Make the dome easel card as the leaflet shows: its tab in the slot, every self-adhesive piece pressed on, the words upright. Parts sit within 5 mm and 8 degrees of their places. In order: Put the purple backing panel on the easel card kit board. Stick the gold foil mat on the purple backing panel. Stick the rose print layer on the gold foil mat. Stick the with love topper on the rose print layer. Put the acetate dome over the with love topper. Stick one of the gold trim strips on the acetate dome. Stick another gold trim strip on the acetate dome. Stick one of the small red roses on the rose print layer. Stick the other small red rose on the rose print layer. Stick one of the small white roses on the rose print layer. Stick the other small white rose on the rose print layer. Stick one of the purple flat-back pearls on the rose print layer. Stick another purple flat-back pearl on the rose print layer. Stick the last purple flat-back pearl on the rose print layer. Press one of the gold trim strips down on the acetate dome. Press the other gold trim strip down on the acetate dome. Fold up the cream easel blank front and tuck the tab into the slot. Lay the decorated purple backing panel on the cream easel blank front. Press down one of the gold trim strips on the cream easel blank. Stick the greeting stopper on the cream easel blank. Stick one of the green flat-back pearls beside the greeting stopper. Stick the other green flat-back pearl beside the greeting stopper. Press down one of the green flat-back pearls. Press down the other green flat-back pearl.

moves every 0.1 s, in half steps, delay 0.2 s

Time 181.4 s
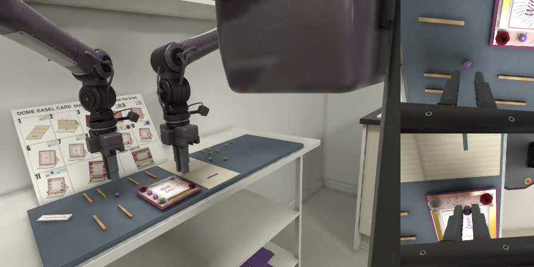C513 R481562402500600500567500425012e534466445 L434562397500600500565500424021e423462331

R505514497500498500500 L502520498
R507532495500496500500 L502540498
R507538497 L504548501
R504534499 L504544501
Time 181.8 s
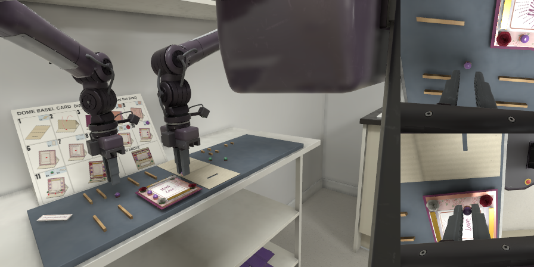C513 R481565401500600501567500426012e534467444 L434565397500600500565500424021e423463331

R502526500 L504528499
R504518499 L504512499
R504508499
hold
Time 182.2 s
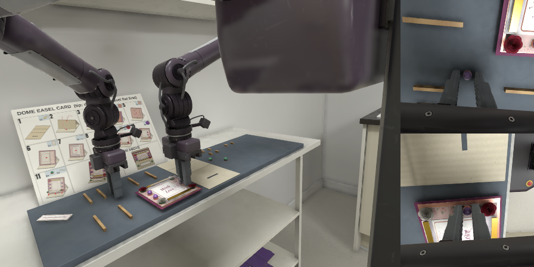C513 R481571401500600500568500427013e533471443 L435573397500600500565500424021e424468333

L500498500500500500488
hold
L502498500
hold
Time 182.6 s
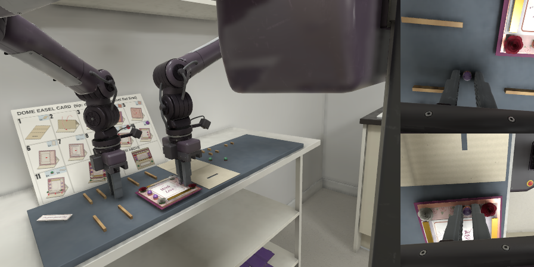C513 R481571401500600501568500427012e533472443 L435574397500600500565500424021e424468333

hold
hold
R504504499500500500506
R504502499
R504500499
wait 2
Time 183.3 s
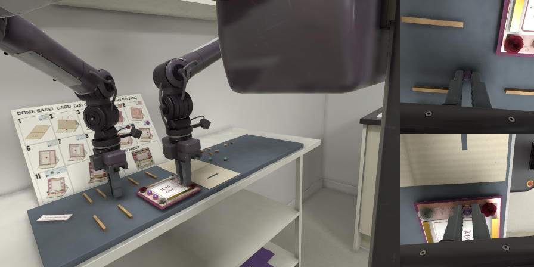C513 R481571401500600501568501427012e533472443 L435574397500600500565500424011e424468333

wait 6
R504498501 L506498501
hold
hold
R504468499 L508472502
R508440502 L514448503
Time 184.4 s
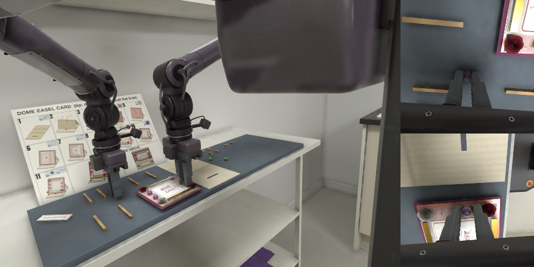C513 R481572401500600501568500427018e533472443 L435574397500600500565500424011e424468334

R520446512 L538442506
R537470528e533462527 L569454513500498502500
R561486552e555458540 L595472522e515496546
R581496570e584470548 L611492526500498500500e522504560
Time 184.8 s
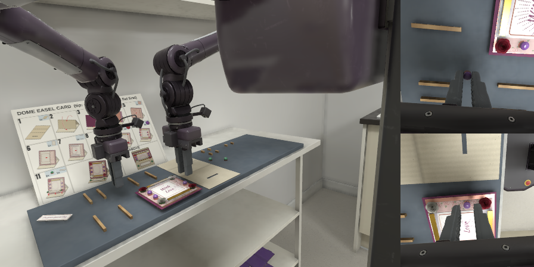C513 R483563403500600501568501427018e536467446 L438565398500600500565500424011e424465333

R592500579e600484550 L617498527
R594500577e609490544 L614500522500498500500
R591498574e611494534 L592500518500496500500e533496564
R585498571500500500500e613500524 L567498512e530484553
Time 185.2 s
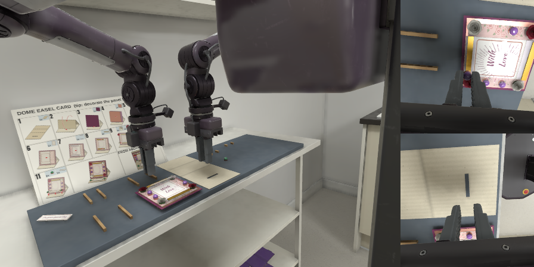C513 R499561417500600501568500427018e553460456 L461562404500600500566500425011e428465344

R573500559e596496512 L536498506
R556500543e567498504 L511500498
R526498522
R505500505
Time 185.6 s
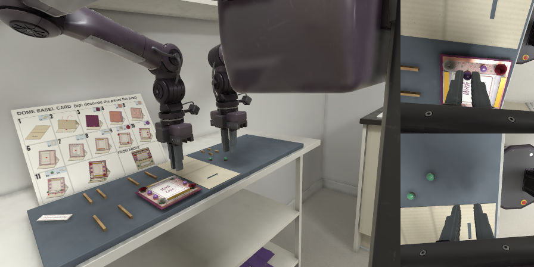C513 R518561433499600500568500427018e578459461 L477562407499600500568501426011e434464355

R500500498
hold
hold
hold
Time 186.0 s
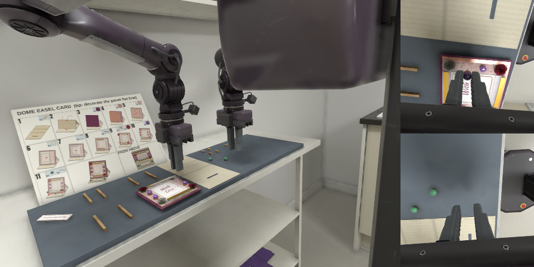C513 R521561436500600500568500427018e583459461 L476562407500600500568500426011e434464355

R499498496 L501498496
hold
hold
hold
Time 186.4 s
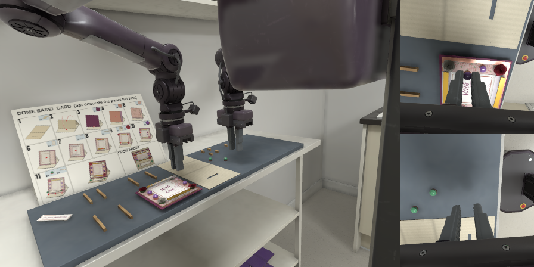C513 R522561436500600500568500427018e583459461 L477562407500600500568500426011e434464354

hold
Re500510498 L498516498
L498532500
L498536498
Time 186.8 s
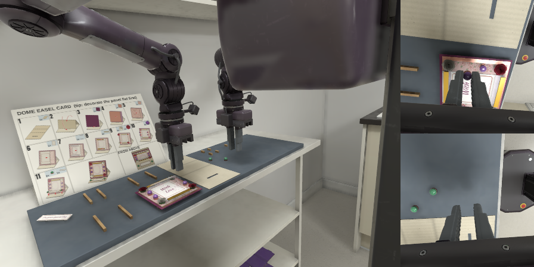C513 R521561436500600500568500427018e583459461 L476562407500600500568500426011e434464354

L500532498
L500528498
L502518498
hold
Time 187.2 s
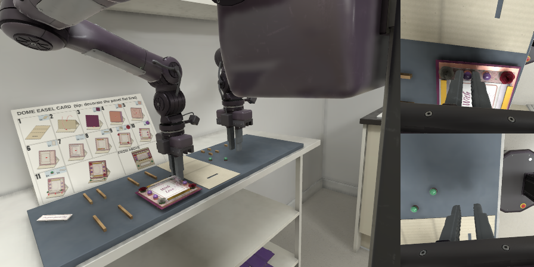C513 R521561436500600500568500427018e583460461 L476570407500600500568500426011e434469355

L500508498500500500507
L500506498
L500502498
hold
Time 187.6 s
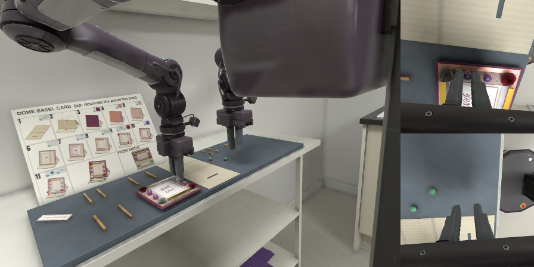C513 R521561436500600500568500427018e583460461 L476571407499600500568500426011e434470355

hold
hold
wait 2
L501480496
L503460497
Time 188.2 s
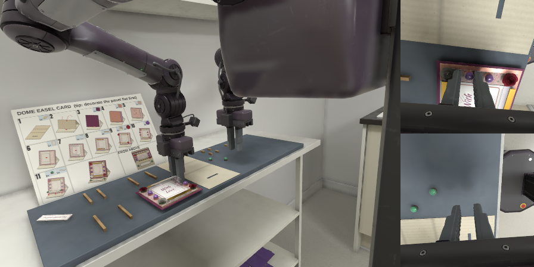C513 R521561436500600500568500427018e583460461 L476571407499600500568500426018e434470355

L508454490
L515462479500500500482e493474492
L531476462
L544492446
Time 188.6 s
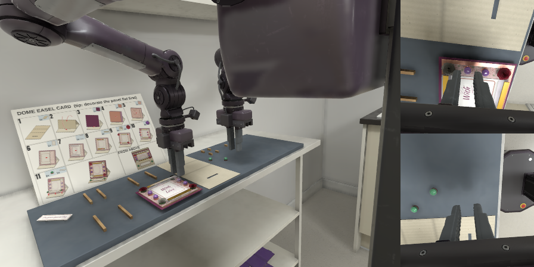C513 R521561436500600500568500427018e583460461 L477564406499600500568500426018e433467354

L546500438e497490497
L538504436e498484500
L517510438e489494485
L494514440
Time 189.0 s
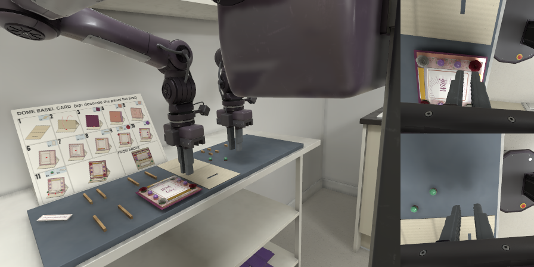C513 R521561436500600500568500427018e583460461 L485561396499600500568500427003e433464353

L478514450
L474516460
L483508476
L496502491
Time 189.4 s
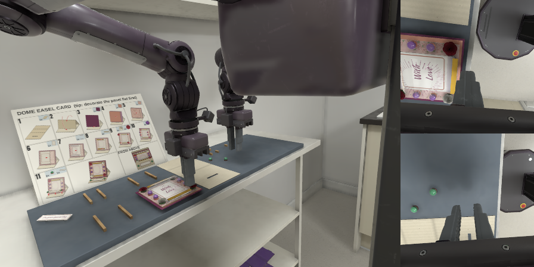C513 R522561436500600500568500427018e583460461 L485564384499600500568501426000e429464348

hold
hold
hold
hold
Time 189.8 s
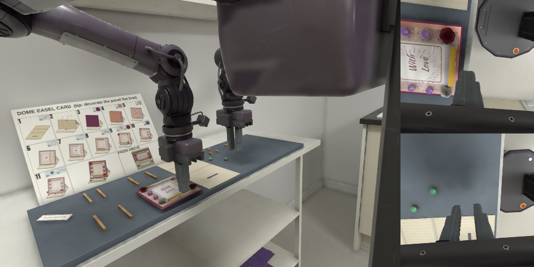C513 R521561436500600500568500427018e583460461 L483566381500600500568500426000e428465344

L498500498
L498500500
hold
hold
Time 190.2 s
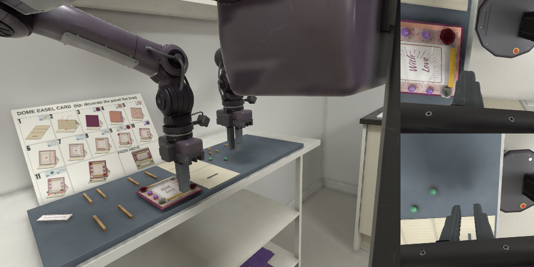C513 R521561436500600500568500427018e583460461 L483566381499600500568500426000e428465344

hold
R468500489495500503482 L500500498500532500540
R433502480492500509500 L500502498500566500500
R408504472489500512500 L498504498500580500500e502484509
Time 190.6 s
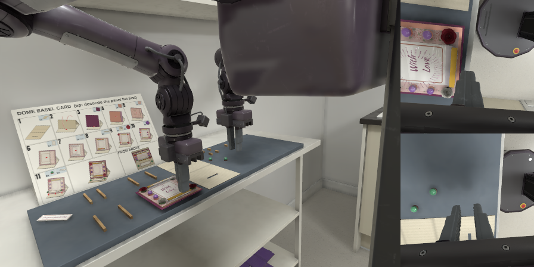C513 R521561436500600500568500426018e583460461 L483566381499600500565500424000e428465344

R392504469487500514500 L498506498500584500500
R387502466486500516500 L500504500500586500500
R387502466486500516500 L500504498500586500500e507482514
R388502468486500516500 L502504500500586500500
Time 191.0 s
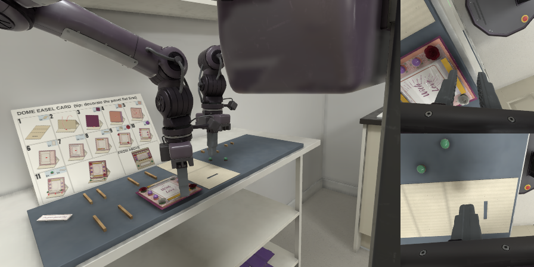C513 R499562430490599491568500427000e571463461 L482567381500600500509500400036e429462346

R390504469486502516500 L502504500500584500500
R397508464488502516500e434522476 L502504498500580500500
R408514460491500512500 L502502498500572500500e506480509
R436524462494500507500 L500500498500544500500
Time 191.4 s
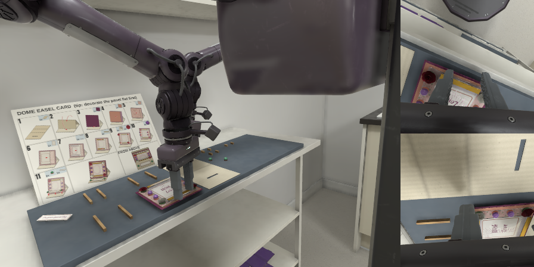C513 R474563423479596480567499426000e556468457 L482568382500600500446500416040e430458349

R467530464
R490520478
R500504492502500502500
R504500501
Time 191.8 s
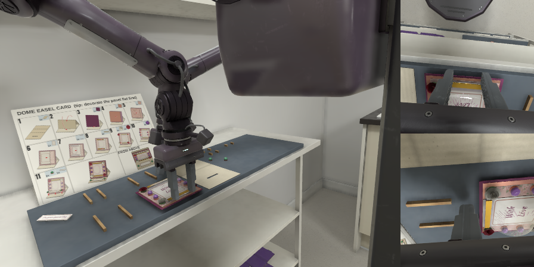C513 R461569415476594477568499426000e545473451 L482568382500600500426500433040e431456350

hold
hold
hold
R505508495 L500506500
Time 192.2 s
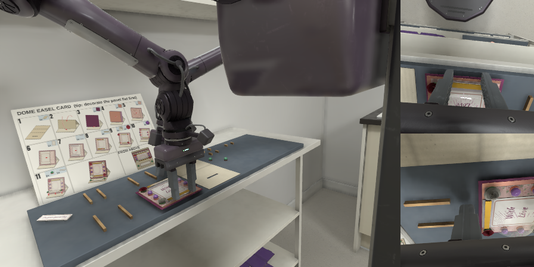C513 R461569415475594477567500426000e544474451 L482568382500600500426500433040e431456350

R508518493 L500512502
R508518491 L499512504
R506512493 L499508506
R505504495 L497502505
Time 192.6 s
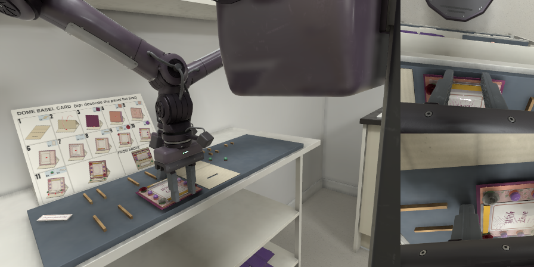C513 R462572414475594477567500426000e544475451 L482570382500600500426500433040e431457351

L497500503
R502498498 L497498503
L497498503
L497498503
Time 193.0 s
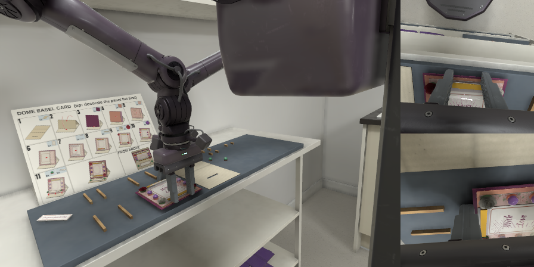C513 R462573413475594477567500426000e545476451 L481571383500600500426500433040e431458351

L500498502
hold
hold
L502500498
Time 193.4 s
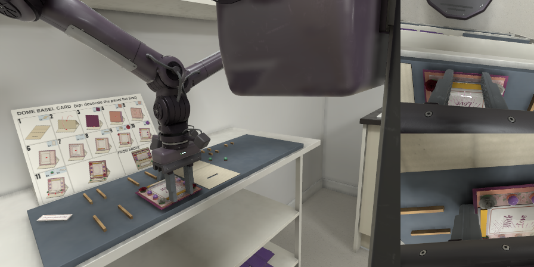C513 R462573413475594477567500426000e545476451 L480571384500600500426500433040e431457351

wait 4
L504498499
hold
hold
hold
R498496502495500505500 L503498497
R496490501487500512500 L503496495
